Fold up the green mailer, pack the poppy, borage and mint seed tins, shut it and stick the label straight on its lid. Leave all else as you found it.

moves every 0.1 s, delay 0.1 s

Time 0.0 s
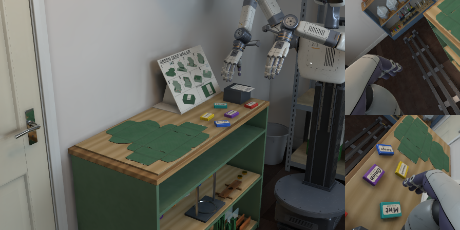C522 R579678836500600500443500418096t515488623i521606624m504606625r487607622l472604602e615571908 L608643738500600500556500583096t515512623i521394624m504394625r487393622l472396602e701618742

hold
B502500500
B507500500
B514500500
B522500500
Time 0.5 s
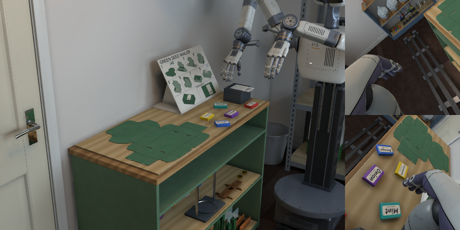C522 R578678834500600500443500418096t515488623i521606624m504606625r487607622l472604602e613571906 L607643737500600500556500583096t515512623i521394624m504394625r487393622l472396602e700618740

B529500500
B536500500
B543500500
B549500500
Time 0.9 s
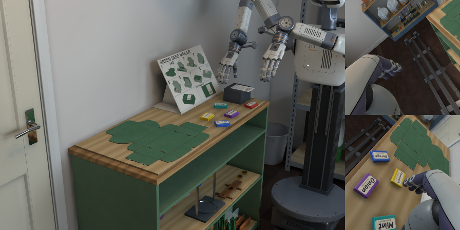C522 R570678822500600500443500418096t515488623i521606624m504606625r487607622l472604602e605571894 L599643725500600500556500583096t515512623i521394624m504394625r487393622l472396602e692618728

B554500500
B558500501
B563500501
B568500500
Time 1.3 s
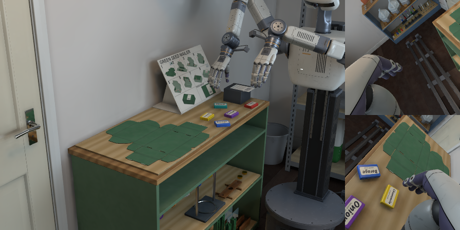C522 R556678802500600500443500418096t515488623i521606624m504606625r487607622l472604602e591571874 L586643704500600500556500583096t515512623i521394624m504394625r487393622l472396602e678618708

B570500500
B572499500
B573499500
B576500500
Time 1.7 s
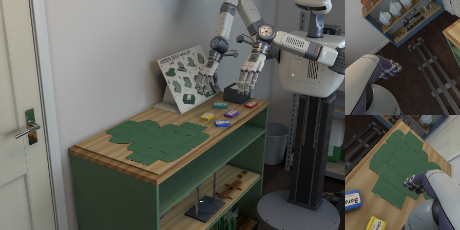C522 R541678781500600500443500418096t515488623i521606624m504606625r487607622l472604602e579571856 L571643683500600500556500583096t515512623i521394624m504394625r487393622l472396602e666618690

B576500501
B576500501
B575500500
B572500500
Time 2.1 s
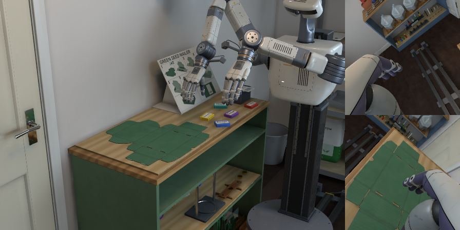C522 R523678754500600500444500417096t515488623i521606624m504606625r487607622l472604602e561570830 L553643656500600500556500583096t515512623i521394624m504394625r487393622l472396602e648618664

B569500500
B566499500
B562499500
B557500501
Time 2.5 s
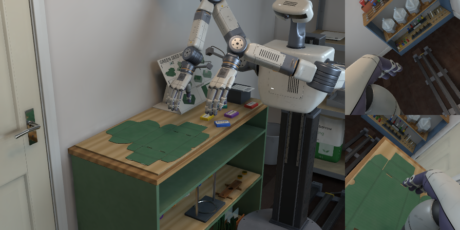C522 R507678730500600500444500417096t515488623i521606624m504606625r487607622l472604602e544570805 L537643633500600500556500583096t515512623i521394624m504394625r487393622l472396602e631618639

B553500500
B548500500
B541500500
B535500500
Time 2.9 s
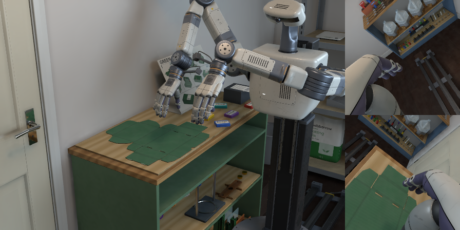C522 R495679713500600500444500417096t515488623i521606624m504606625r487607622l472604602e532570787 L525643615500600500556500583096t515512623i521394624m504394625r487393622l472396602e619618621

B528500500
B520500500
B513500500
hold
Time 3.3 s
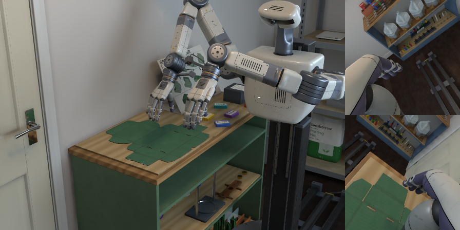C522 R489679703500600500444500417096t515488623i521606624m504606625r487607622l472604602e524570776 L518644605500600500556500583096t515512623i521394624m504394625r487393622l472396602e611618610

B502500497
B502500492
B504500484
B506500477
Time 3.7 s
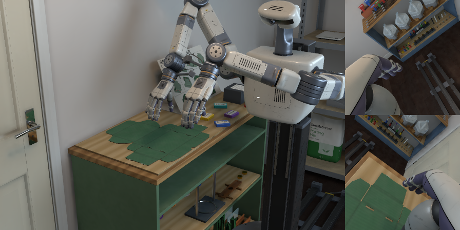C522 R488678706500600500442500419096t515488623i521606624m504606625r487607622l472604602e525570777 L516643607500600500558500582096t515512623i521394624m504394625r487393622l472396602e608618609

B508500470
B511500463
B513501456
B515501450
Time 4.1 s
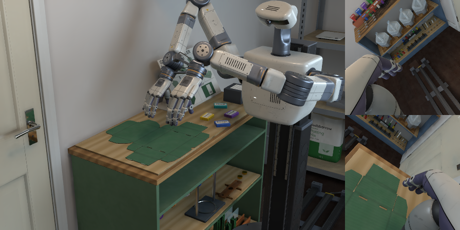C522 R485678714500600500435500424096t515488623i521606624m504606625r487607622l472604602e527571781 L504643614500600500565500576096t515512623i521394624m504394625r487393622l472396602e599618608

B516502444
B518503439
B520504434
B522505430
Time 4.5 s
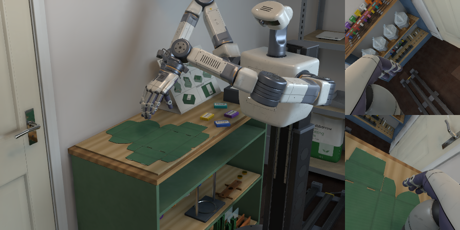C522 R481678730500600500423500436096t515488623i521606624m504606625r487607622l472604602e534571789 L483643628500600500576500565096t515512623i521394624m504394625r487393622l472396602e577618607

B524507425
B525509421
B526511418
B527513415
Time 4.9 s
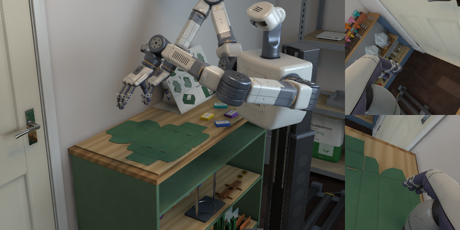C522 R482678752500600500410500457096t515488623i521606624m504606625r487607622l472604602e549571798 L459643653500600500590500544096t515512623i521394624m504394625r487393622l472396602e541618610

B527516414
B526518413
B525519412
B524520411
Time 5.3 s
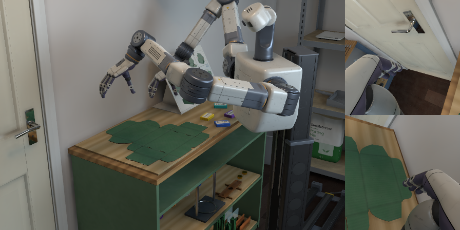C522 R489678769500600500403500478096t515488623i521606624m504606625r487607622l472604602e562571798 L444643677500600500597500523096t515512623i521394624m504394625r487393622l472396602e519618616

B523522413
B521523413
B519524414
B516524416
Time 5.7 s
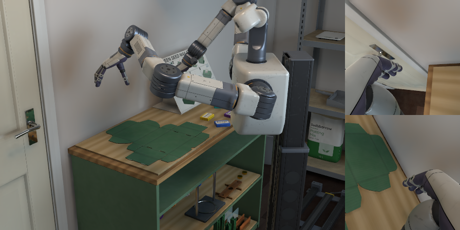C522 R503679784500600500400500503096t515488623i521606624m504606625r487607622l472604602e581571794 L437643706500600500600500498096t515512623i521394624m504394625r487393622l472396602e493617628

B514524419
B512523423
B510522428
B508521431
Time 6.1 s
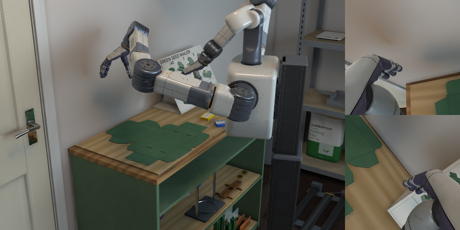C522 R522678792500600500403500526096t515488623i521606624m504606625r487607622l472604602e600571784 L439643732500600500597500475096t515512623i521394624m504394625r487393622l472396602e476617644

B507519435
B505517441
B503516446
B502514453
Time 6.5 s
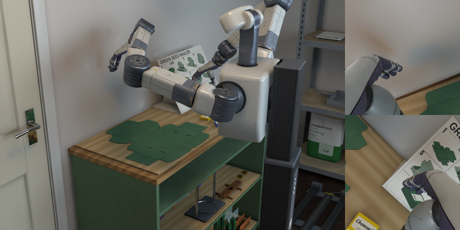C522 R539679795500600500410500543096t515488623i521606624m504606625r487607622l472604602e615571773 L447643751500600500590500457096t515512623i521394624m504394625r487393622l472396602e466617658

B502511459
B501509465
B500508471
B500506478
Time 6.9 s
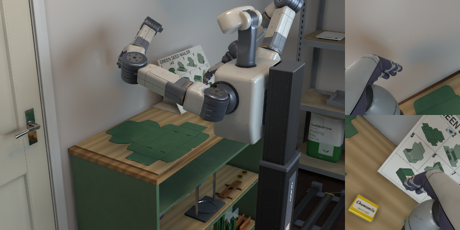C522 R553679795500600500416500554096t515488623i521606624m504606625r487607622l472604602e626571762 L456643763500600500584500446096t515512623i521394624m504394625r487393622l472396602e463618670

B501504486
B500502493
hold
hold
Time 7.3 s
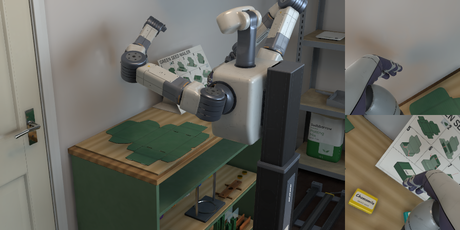C522 R556679795500600500417500556096t515488623i521606624m504606625r487607622l472604602e628571759 L458643765500600500583500444096t515512623i521394624m504394625r487393622l472396602e462618672

hold
R500498500 L500498500
R500494500e500494500 L500495500e500494500
R500489500e502490502 L500489500e500488500
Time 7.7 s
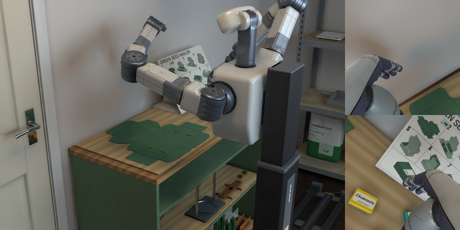C522 R556678795500600500417500556096t515488623i521606624m504606625r487607622l472604602e627569759 L458642765500600500583500444096t515512623i521394624m504394625r487393622l472396602e462617672

R501483500e503485503 L501483500e500482500
R501479500e500479499 L501478500e500479500
R500474500e494471493 L500473500e501476500
R500472499e495472492 L499472499e501475500
